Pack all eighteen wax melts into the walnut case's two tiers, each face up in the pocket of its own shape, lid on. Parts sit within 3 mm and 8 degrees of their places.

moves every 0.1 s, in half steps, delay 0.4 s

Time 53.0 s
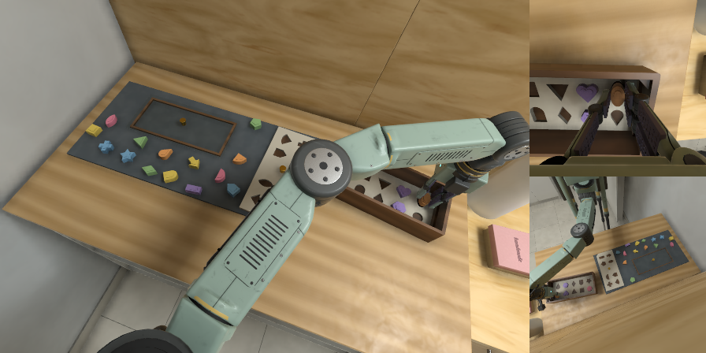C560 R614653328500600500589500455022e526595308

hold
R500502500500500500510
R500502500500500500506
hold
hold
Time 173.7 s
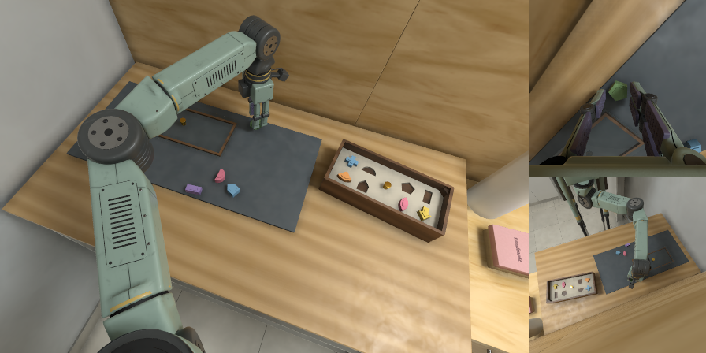C560 R502652390500600500542500409040e444596320

hold
R500500500500500500461
hold
R500502500
hold
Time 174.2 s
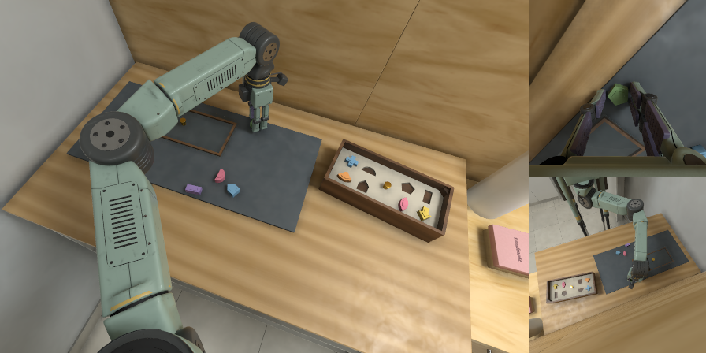C560 R502655390500600500542500409040e443597320

hold
hold
hold
hold
R500488500
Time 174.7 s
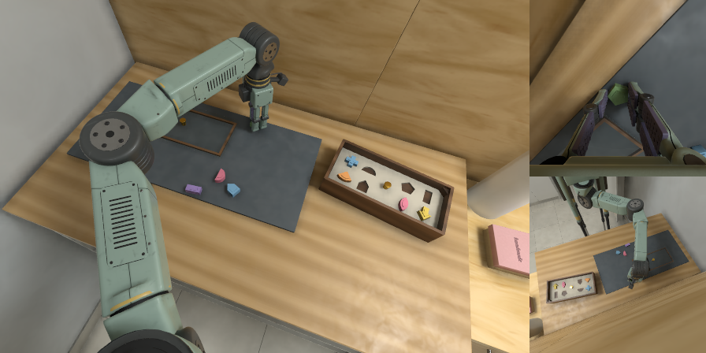C560 R502655390500600500542500409033e443597320

R501472499
R511454494
R526446486500498500500
R553454471499496501500
R581468454499494501500
R595480446500492500500
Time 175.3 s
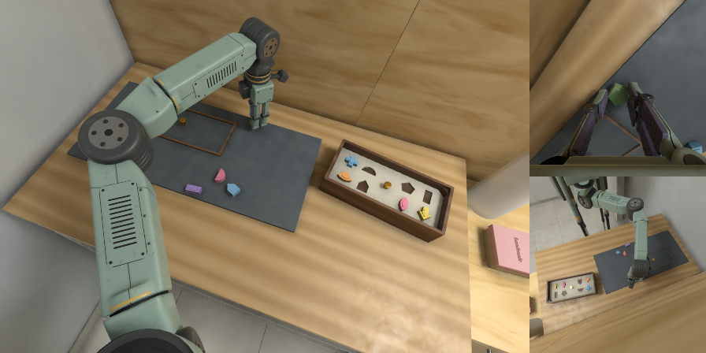C560 R502651389500600500542500409032e443596320

R603484442499492499500
R605486439499490499500
R604488440500490500500
R605490442500488500500
R604490440499488499500
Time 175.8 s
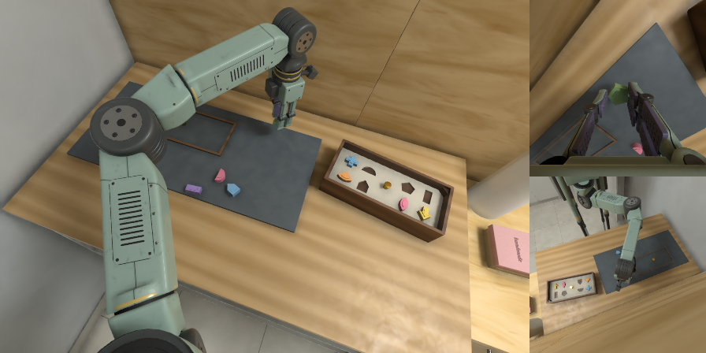C560 R521641379500600500547500412032e451590321

R605490439499488499500
R604490440501488499500
R603490442501488499500
R604490440500488500500
R603490442500488500500
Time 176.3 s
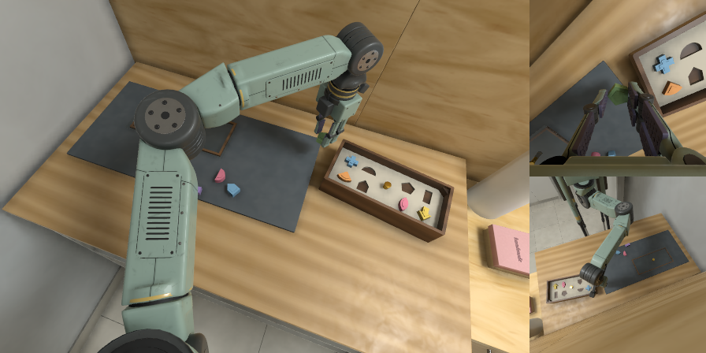C560 R550638363500600499556500417032e467587323

R607490440500490497500
R605492442500492497500
R601496443500492500500
R584506451500494500500
R566514461501496499500
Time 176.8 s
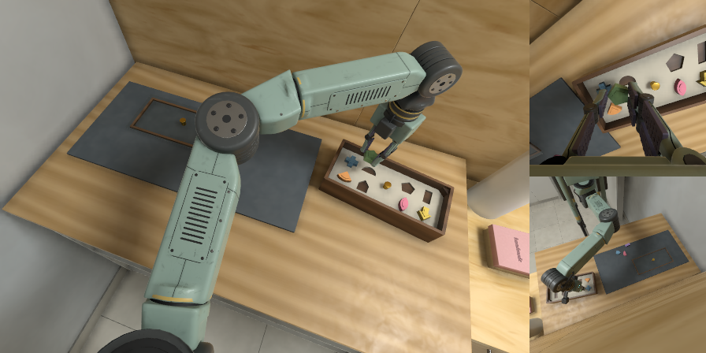C560 R578635348499600500565500424032e490585321

R540530478
R520542489
R507540499
R500530500
R500520500
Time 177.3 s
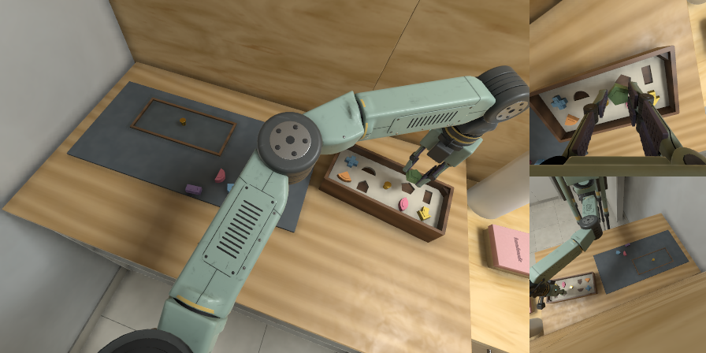C560 R601637335500600500569500428032e513586314

R500512500
hold
hold
hold
hold
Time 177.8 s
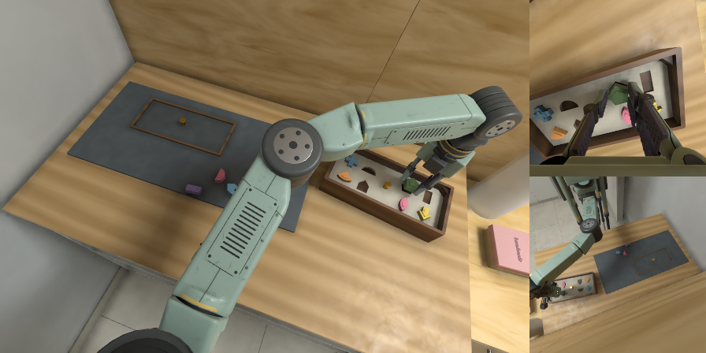C560 R602645335500600500569500428032e515590314

hold
R499502499501498501500
R499504499
R501508499
R500510500
R500512500
R500512500
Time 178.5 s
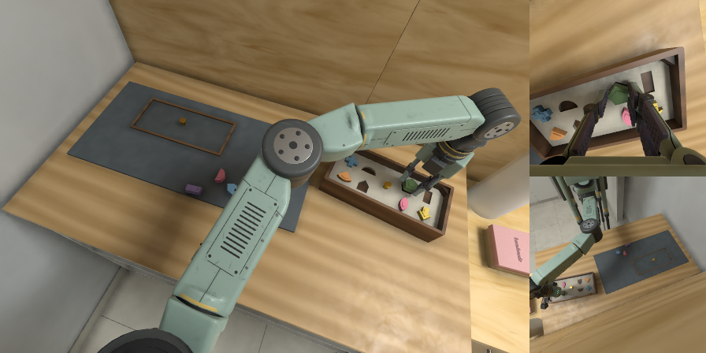C560 R602646335499600500570501428032e515591314

hold
hold
hold
R500500500501500501510
R500500500501500501506
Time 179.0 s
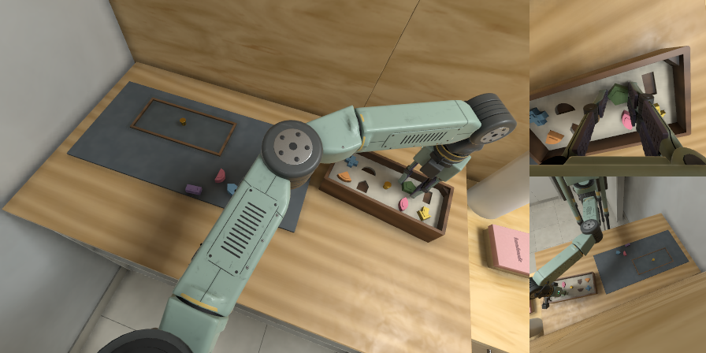C560 R602648335499600500570501428032e515592314

hold
hold
hold
hold
R500486500
R500470500
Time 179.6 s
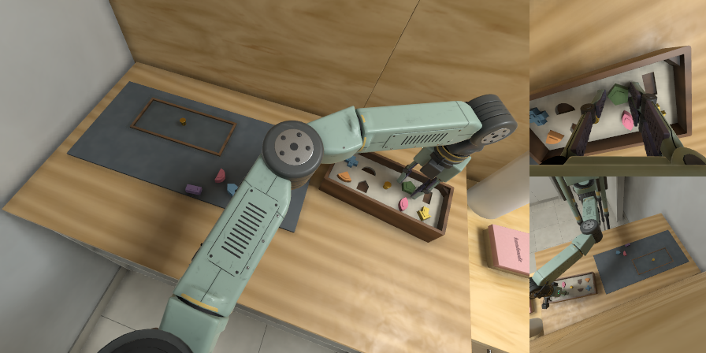C560 R602648335499600501570502428039e515592314

R494452500
R480444500500500500503
R448456501
R418478502
R394494503499498499500
R384502501
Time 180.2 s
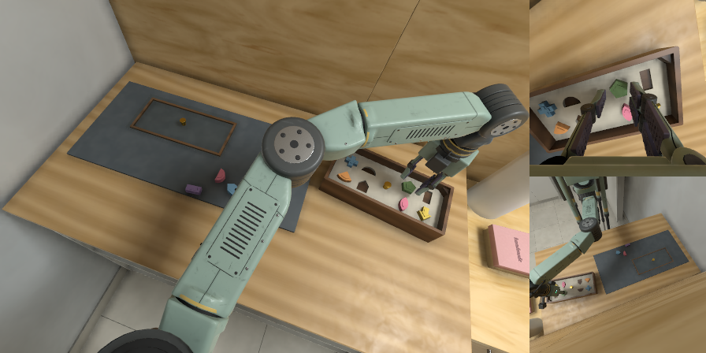C560 R601641335499600501570502428039e515589314

R378508501e377496525
R376512501e378506518
R378514501e381504507
R376512501e380502497
R380510500497498503500
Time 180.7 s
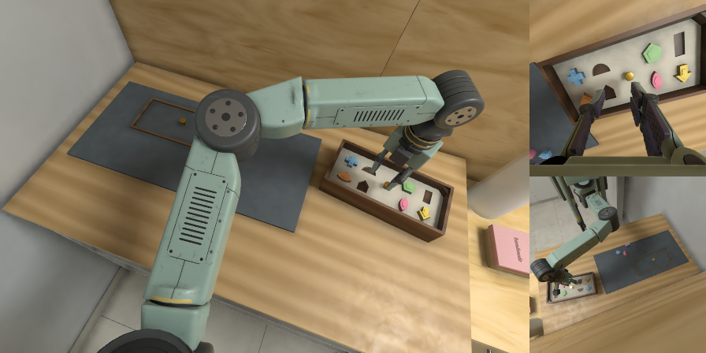C560 R576637334500600502570501429042e491583321

R378512501
R378514501
R380514500497500500500
R377514500
R380512503
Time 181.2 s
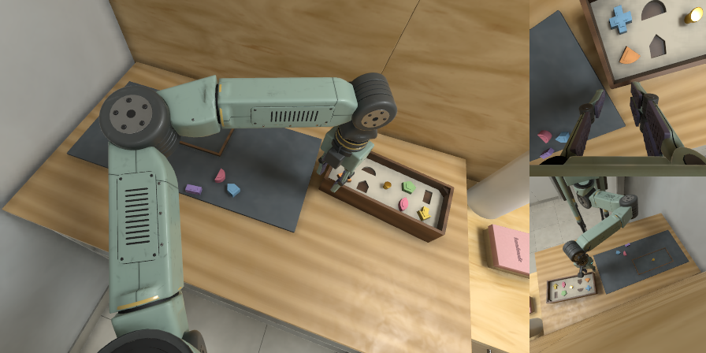C560 R544640334500600501571501429042e458583321

R381514501499498501500
R385516500
R398518502
R415518502
R442520501
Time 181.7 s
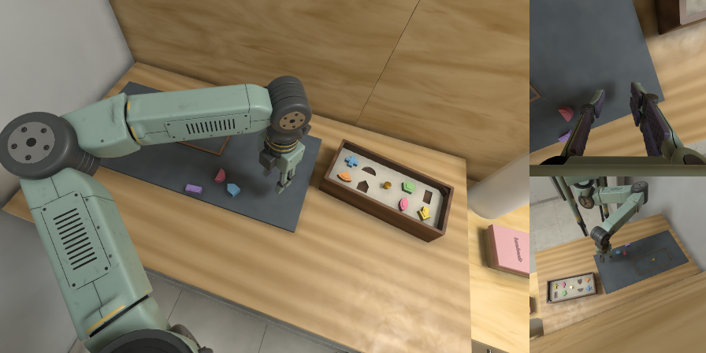C560 R511643334501600501571500429042e427586310

R463518500e475518480
R483514500
R490510501
hold
hold
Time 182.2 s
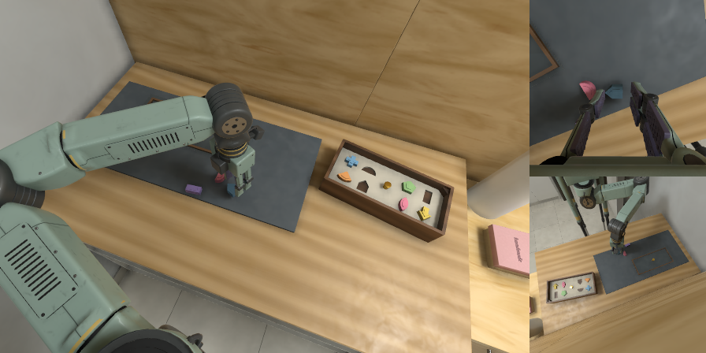C560 R489648333501600500571500430042e407591295

hold
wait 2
R500508500
R500516500
R500520500
R500518500
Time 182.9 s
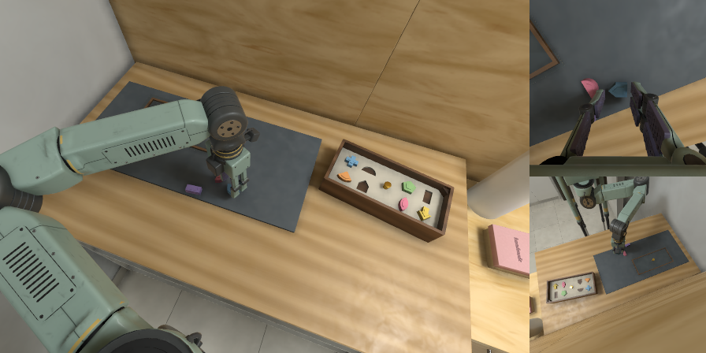C560 R487650333500600500571500430042e406593294

R501514499
R501510499
R500506500
hold
hold
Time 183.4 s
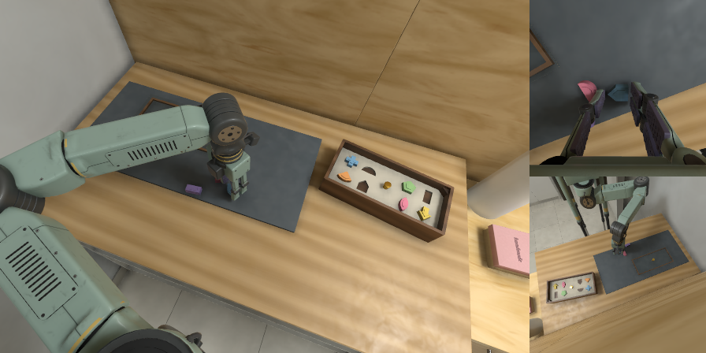C560 R487654333500600500571500430042e406594294

R500500500500500500460
R500502500500500500460
R500502500500500500460
hold
hold
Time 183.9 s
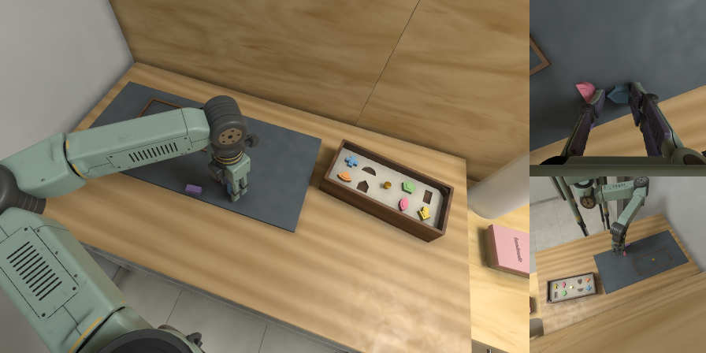C560 R487655333500600500571500430041e405595294

hold
hold
hold
R500488500
R501472501
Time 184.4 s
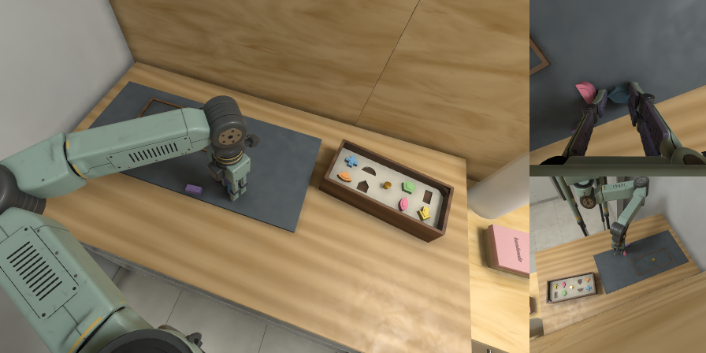C560 R487655333500600500571500430034e405595294

R508454500500502500500
R523444500500508500500
R554450501500518500500
R583464500500528500500
R606474500500540500500
R615480500500548500500
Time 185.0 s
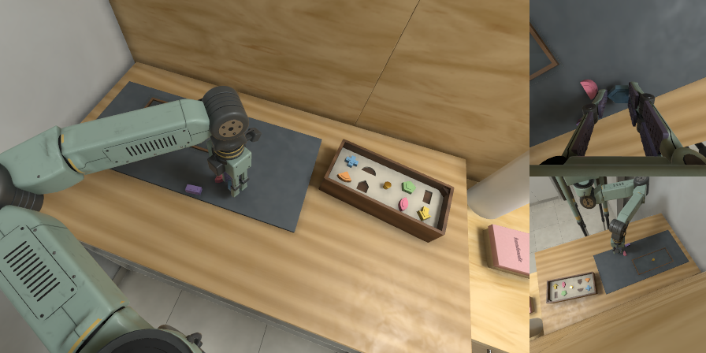C560 R488648333500600500570500429034e406593294

R619486501500556500500
R619488501501560499500
R617488500501562499500
R616488499501562499500
R620488500500562497500
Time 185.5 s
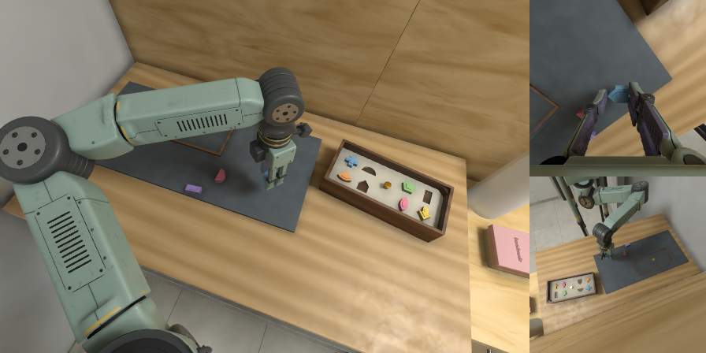C560 R513639334499600500542500409034e424587308

R619490501501558499500
R616492501501554499500
R615496500501548499500
R596504501501534499500
R578512502501524499500
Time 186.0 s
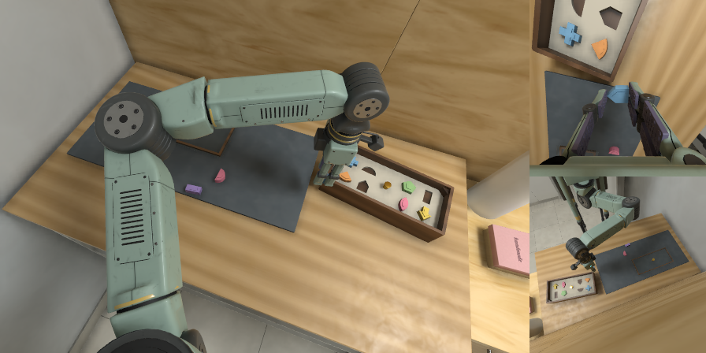C560 R545636335500600499486499401034e454587322

R549528502500514497500
R521542502501506499500
R506544503501502499500
R500530500
R499520501
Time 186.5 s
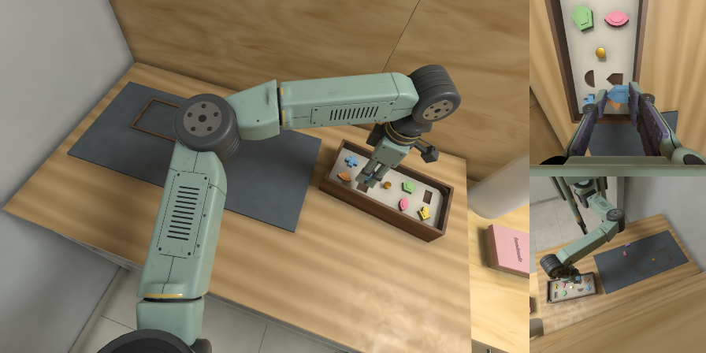C560 R571637335499600499453499412034e482588324

R499512501
R499506501
hold
hold
hold
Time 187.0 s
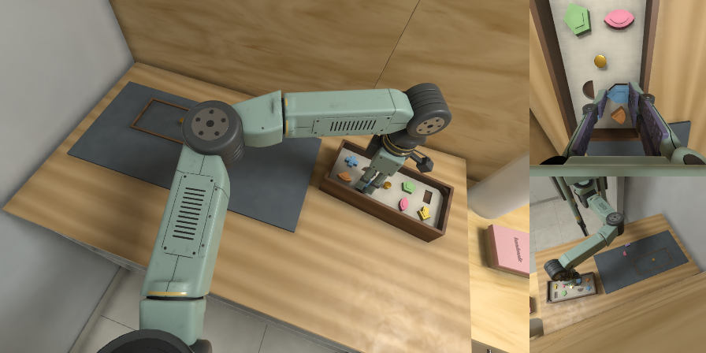C560 R573645335500600500451500413034e484593324

hold
R500502500
R500504500501502501500
R500508500
R501510499
R500512500
R500510500
R500506500
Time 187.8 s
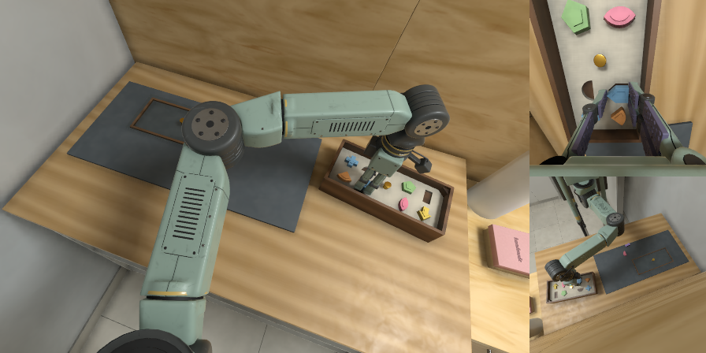C560 R573646335499600500451500413034e484593324

hold
hold
R500502500500500500510
R500502500500500500506
hold
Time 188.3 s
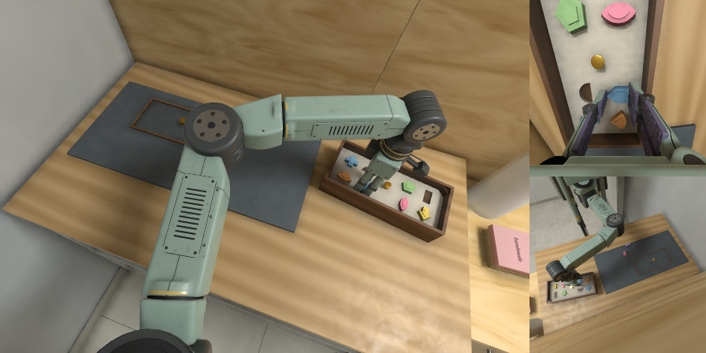C560 R573649335499600500451500413034e484594325

hold
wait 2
R500484500e500502500
R499466501e500488497
R490450501e493476496
R475442500501498501484e480472497
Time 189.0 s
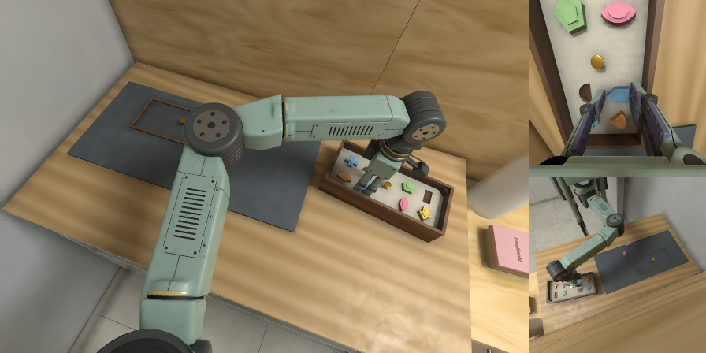C560 R573649335499600500451500413040e484595325

R442456498500496500500
R409478499500496500500
R384496501500494500500
R374506500500490500500
R373512498497490500500
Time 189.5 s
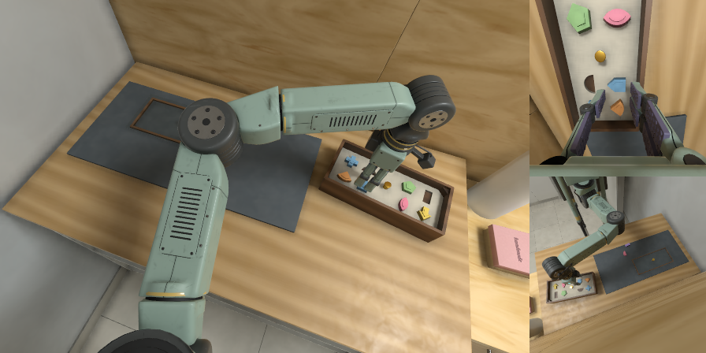C560 R570639335499600501451500413040e482591324

R370514498497490500500
R373514498499488501500
R370514498499486501500
R370514498497486500500
R373514498497488500500
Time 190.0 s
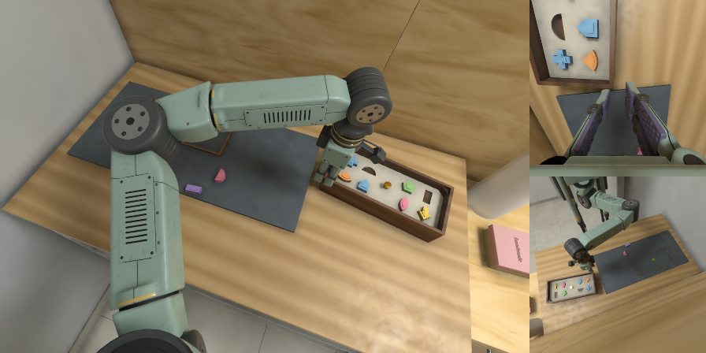C560 R541638334500600502457501410024e452590322

R370514498497488503500e398496424
R376514499499488501500e405486414
R373514498499490501500
R377516500499492501500
R388518500499492501500
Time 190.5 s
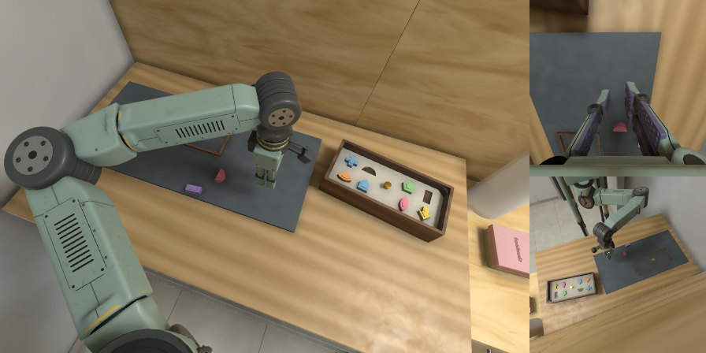C560 R506641333501600501468501405024e420595308

R404520499499494501500
R435520499499496501500
R460518500
R480514500
R492512500
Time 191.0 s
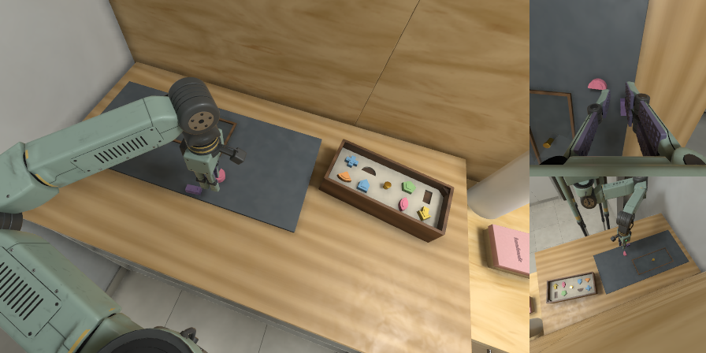C560 R473645333501600500477500403024e397597283

hold
R500502500
hold
hold
hold
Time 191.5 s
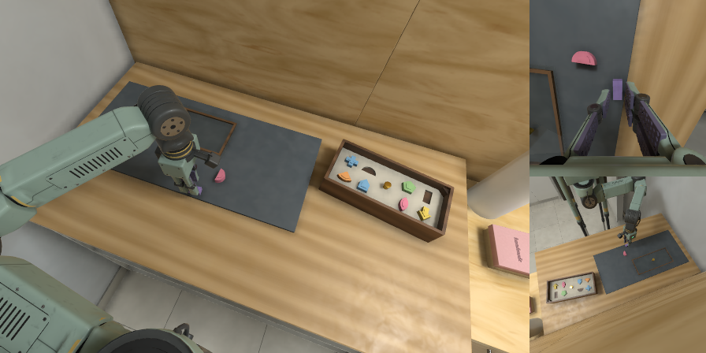C560 R462650332500600500479500402024e393600276

R500506500
R500514500
R500518500
R500518500
R500516500
R500512500500500500476
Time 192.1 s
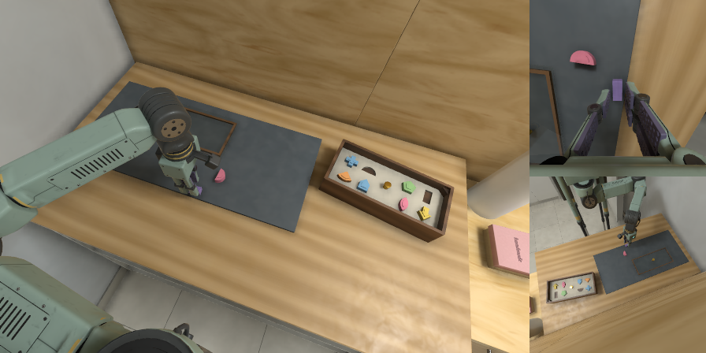C560 R462651332500600500479500402024e393601276

R500506500
R500504500
hold
hold
R500486500
